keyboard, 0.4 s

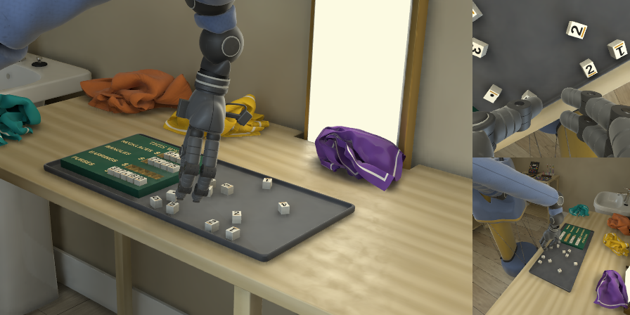R -75 559 1307, -21 97 -14, 23 -9 -97, 22, tips 0 -22 177, 15 21 178, -15 22 178. Base. Camera 629, 1 36 93, 100 -2 0

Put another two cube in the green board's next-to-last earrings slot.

> d34 f12 s41 k4 q10 j4 x1
